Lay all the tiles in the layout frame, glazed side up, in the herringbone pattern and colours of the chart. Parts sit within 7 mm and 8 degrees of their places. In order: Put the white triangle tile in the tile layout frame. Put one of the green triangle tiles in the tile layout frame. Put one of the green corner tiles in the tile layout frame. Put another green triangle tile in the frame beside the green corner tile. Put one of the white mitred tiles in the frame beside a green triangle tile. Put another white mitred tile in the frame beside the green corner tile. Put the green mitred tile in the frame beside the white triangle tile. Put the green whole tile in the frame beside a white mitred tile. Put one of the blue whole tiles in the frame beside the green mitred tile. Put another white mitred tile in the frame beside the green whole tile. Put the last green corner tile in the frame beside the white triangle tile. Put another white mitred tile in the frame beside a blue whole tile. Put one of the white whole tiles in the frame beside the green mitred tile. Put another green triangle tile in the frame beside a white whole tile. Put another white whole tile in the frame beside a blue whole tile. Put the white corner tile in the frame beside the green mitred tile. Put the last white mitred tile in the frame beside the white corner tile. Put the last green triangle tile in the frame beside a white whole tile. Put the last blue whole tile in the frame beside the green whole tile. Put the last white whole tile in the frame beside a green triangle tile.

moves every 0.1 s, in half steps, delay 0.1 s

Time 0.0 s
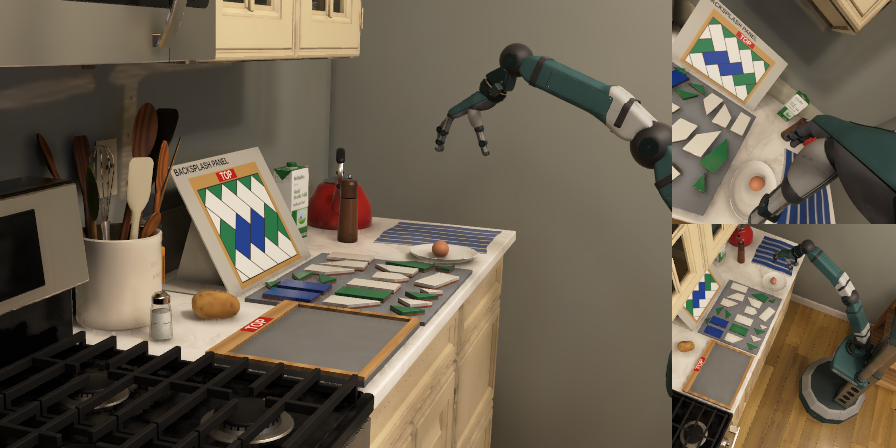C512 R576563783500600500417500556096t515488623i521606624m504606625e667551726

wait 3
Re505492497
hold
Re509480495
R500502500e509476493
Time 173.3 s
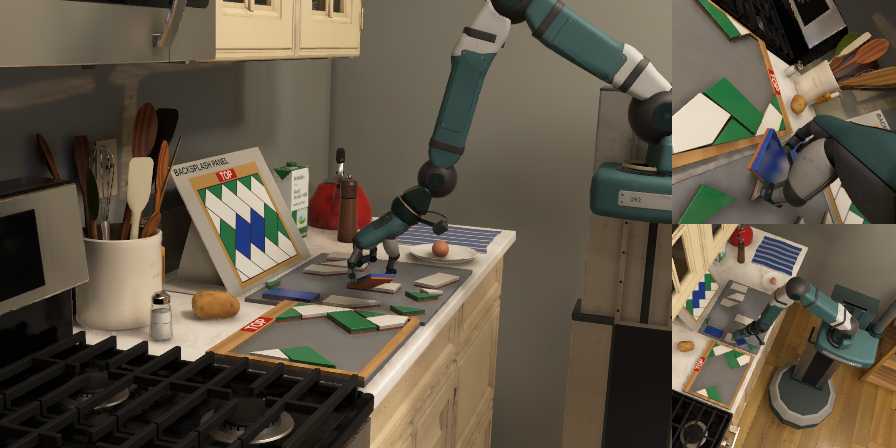C512 R519616684495596526401500483033t516514624i516579625m507545563e577481674

B568500501
B565500501
B560500500
B555500500
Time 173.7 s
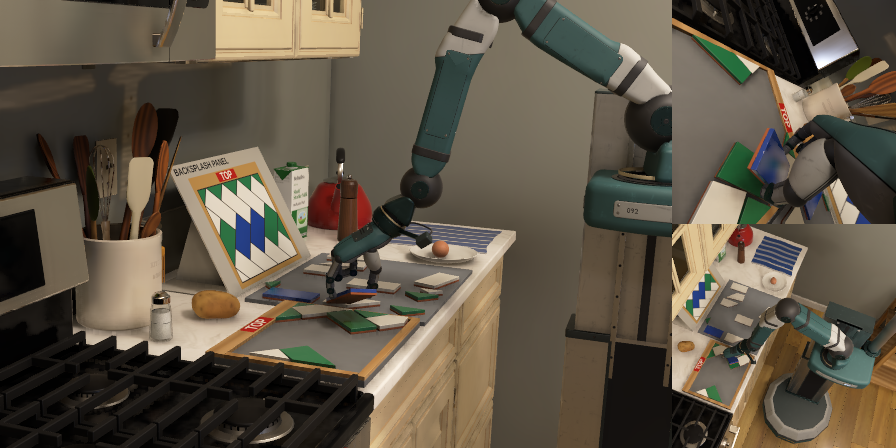C512 R508616657495596526401500483033t516514624i516579625m507545563e567481647

B549500500
B544500500
B538500500
B532500500
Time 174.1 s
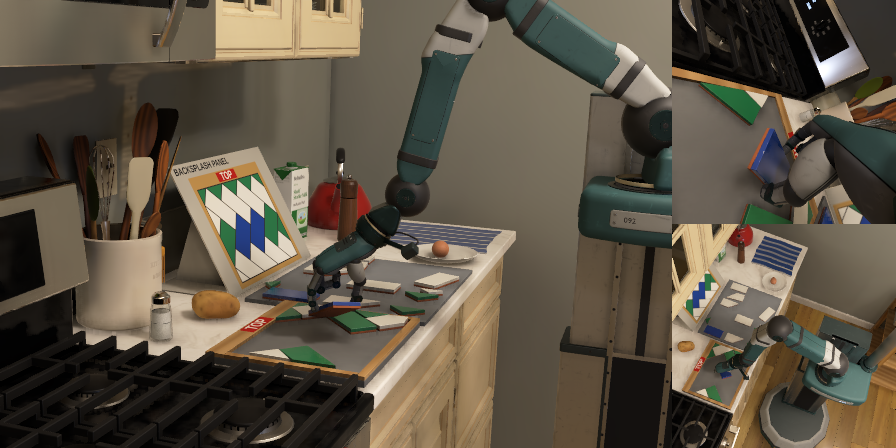C512 R501616637495596526401500483033t516514624i516579625m507545563e560481627

B525500500
B519500500
B512500500
hold
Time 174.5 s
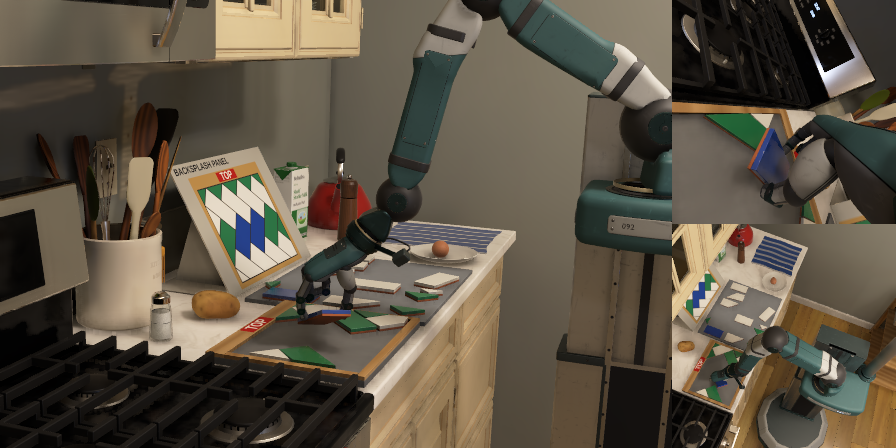C512 R497616626495596526401500483033t516514624i516579625m507545563e556481616

hold
hold
hold
hold
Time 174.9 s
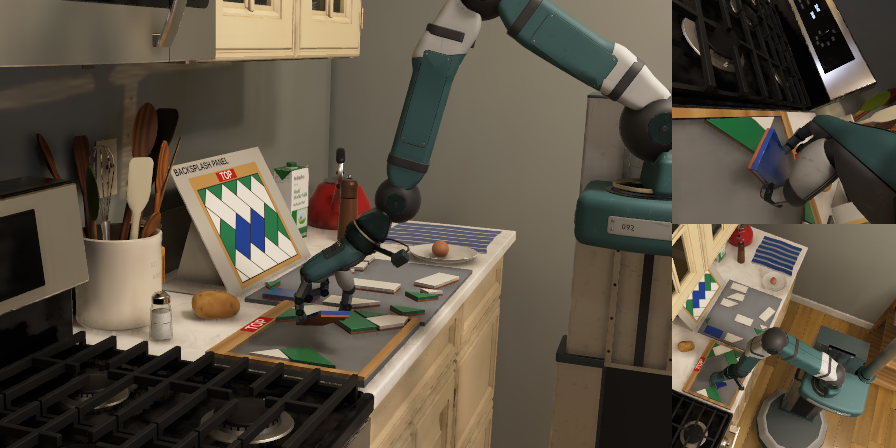C512 R497616625495596526401500483033t516514624i516579625m507545563e555481615

hold
hold
hold
hold
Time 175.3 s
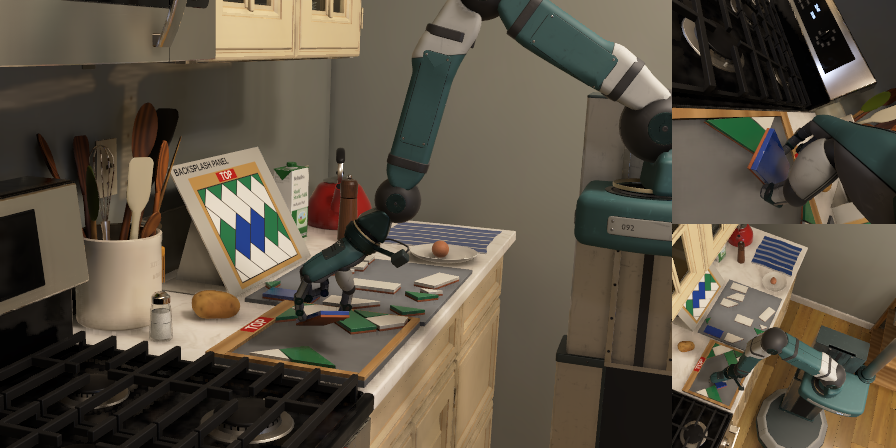C512 R497616625495596526401500483033t516514624i516579625m507545563e555481615

hold
R503502507
R506508513502502500500
R506514511
